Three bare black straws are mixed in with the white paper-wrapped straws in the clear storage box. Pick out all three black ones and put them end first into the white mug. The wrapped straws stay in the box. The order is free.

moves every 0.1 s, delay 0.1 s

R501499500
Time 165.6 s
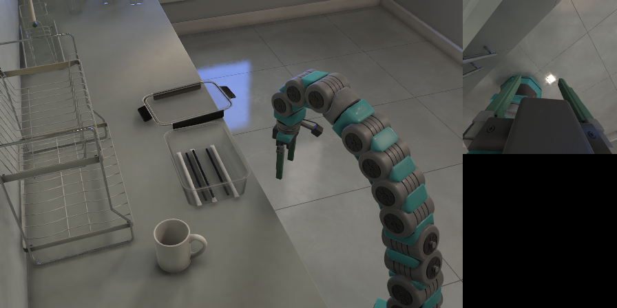C540 R537747531500600500544500590080e577680486

R501497500
R501491500e500491500
R501483500e500482500
R501476499e500478500
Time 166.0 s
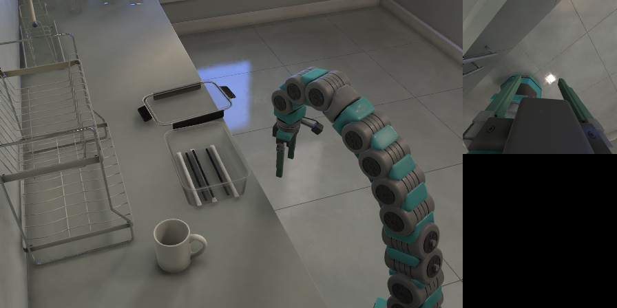C540 R537744531500600500544500590080e577679486

R500473499e499479501
R500476500e499480501
R501480500e500480500
R501480500e500480500
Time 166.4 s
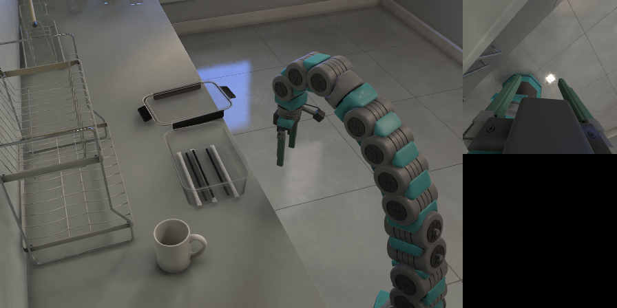C540 R537734531500600500544500590080e577669487

R501479500e500480500
R500482500e500481500
R500489500e500484499
Re500493499
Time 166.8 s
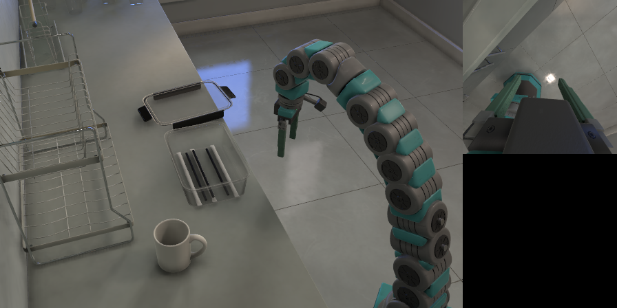C540 R537726531500600500544500590080e577661487

hold
hold
hold
hold
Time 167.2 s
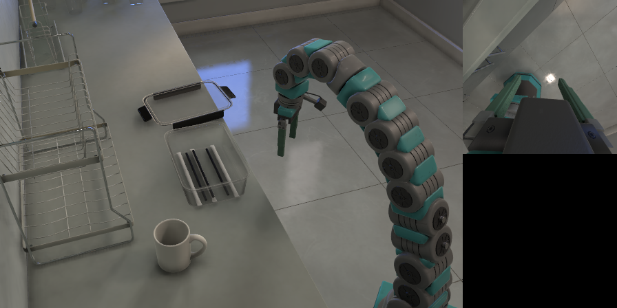C540 R537726531500600500544500590080e577659486

R499490499502502503460
R496481497503504505500
R487474491503508508500
R475472486503513510500
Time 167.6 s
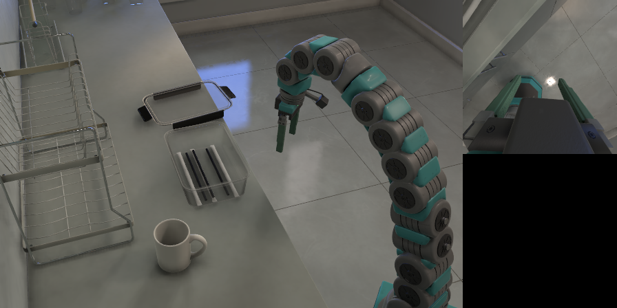C540 R535720530495600503548500588080e579657484

R466472481502514510500
R461473477502514510500
R458476475502514511500
R457479473501513510500
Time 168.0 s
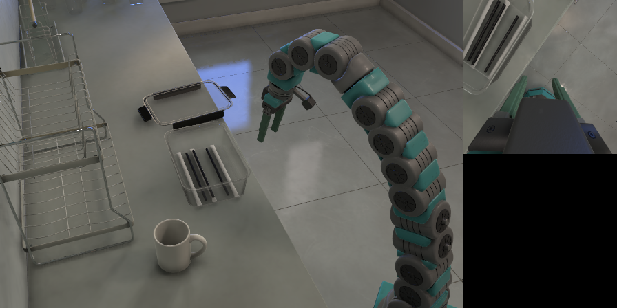C540 R519708521481598510566505575048e577654477

R456483472500513509500
R454488473500513508500
R454494473499514507500
R456502474497515505500
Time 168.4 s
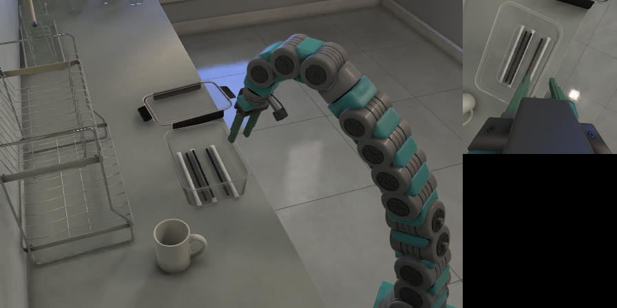C540 R499702508473595515578513561040e569655470

R462516479496515501500
R470529486494515497500
R481530493494513496500
R490523497495509497500
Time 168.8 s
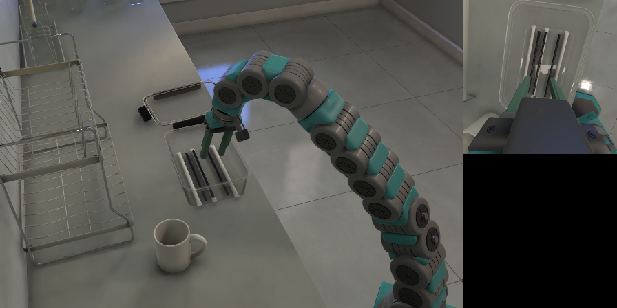C540 R483711500477596514590515540040e554662469

R496515499497505498500
R498508500498503499500
hold
R500500501
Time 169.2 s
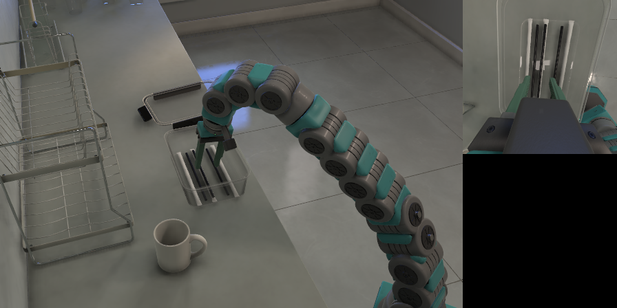C540 R481717499482598512594514532040e548666471

R501500500
hold
hold
hold
hold
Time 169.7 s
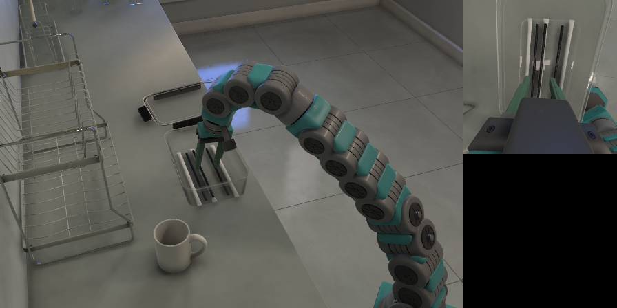C540 R481717499481598512594514532040e548666471

hold
hold
R502498501
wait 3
R498502507502500499472
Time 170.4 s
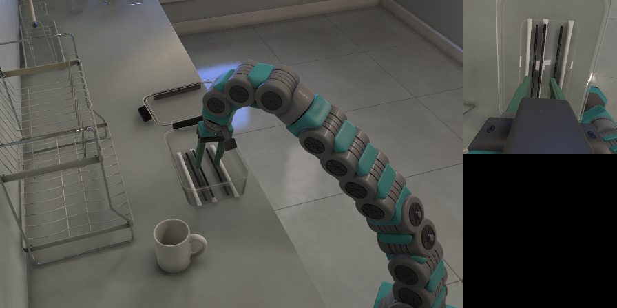C540 R481717500481598512594514532040e548666471

R495507515505501498500
R492513524508501496500
R490516528509501495500
R491514525509500496500e480515502
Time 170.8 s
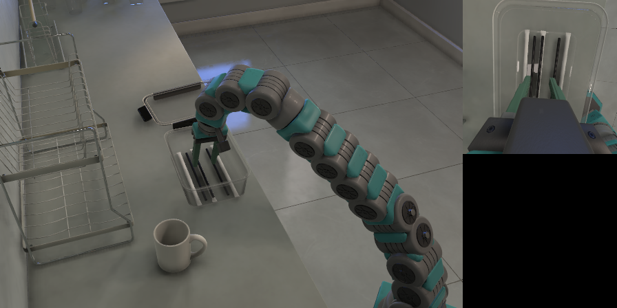C540 R478721507486597520594507532035e543670473

R495510519507500497500e487508496
R498504510e491503496
R499502505502501500500e495503498
R500500502e499501498
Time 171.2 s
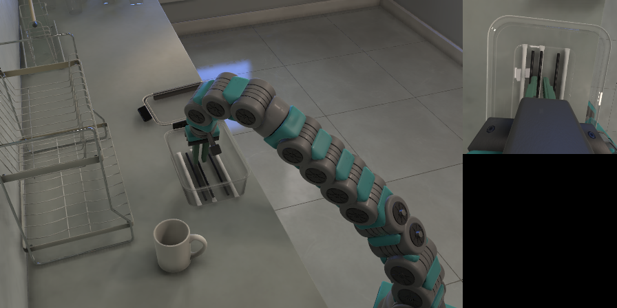C540 R475725514490595528595501532012e536675473

R501499501501500500500
hold
hold
hold
R500501500
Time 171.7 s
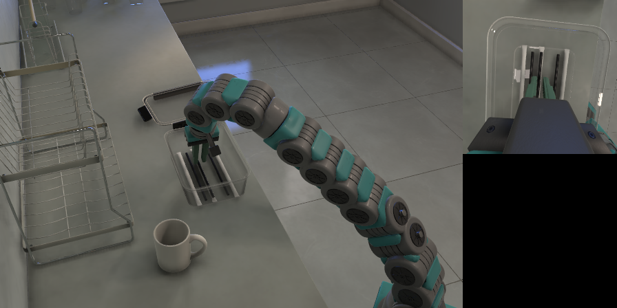C540 R475725514490595529595500532012e536675473

R499503500500499500500
R500504500
R501503500
R501502500
